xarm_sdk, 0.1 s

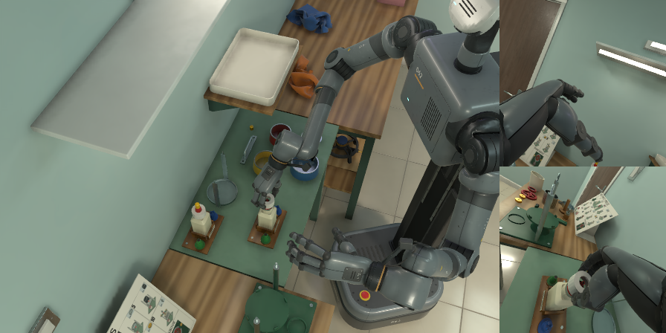R 554 -38 190, 1 3 -100, 84 54 2, 39, tips 17 20 123, 26 75 125, 6 75 124, -13 42 57. L 525 332 608, 32 -89 -31, -91 -20 -36, 96, tips 17 13 122, 29 -106 124, 6 -107 125, -18 -107 121. Base. Camera 733 793 1564, -9 -58 -81, -98 19 -3
right.set_servo_cartesian([554.3, -38.3, 189.9, 178.7, -1.1, 122.9])
right.set_gripper_position(346)
right.move_thumb(16.6, 19.9, 123.3)
right.move_index(26.1, 75.4, 124.7)
right.move_middle(5.6, 75.5, 124.3)
right.move_ring(-13.5, 42.1, 57.2)
left.set_servo_cartesian([525.3, 331.6, 608.0, -131.1, -61.6, -122.7])
left.set_gripper_position(850)
left.move_thumb(16.8, 12.6, 122.0)
left.move_index(29.1, -105.9, 123.5)
left.move_middle(5.6, -106.9, 124.6)
left.move_ring(-18.0, -107.0, 121.0)
base.move(0.0, 0.0, 0.0)

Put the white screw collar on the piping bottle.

right.set_servo_cartesian([554.5, -38.3, 179.8, 178.6, -1.1, 122.9])
right.set_gripper_position(218)
right.move_thumb(17.9, 38.3, 120.0)
right.move_index(25.1, 66.4, 123.0)
right.move_middle(5.6, 65.5, 122.1)
right.move_ring(-13.3, 41.4, 57.8)
left.set_servo_cartesian([525.0, 331.8, 607.8, -131.1, -61.6, -122.7])
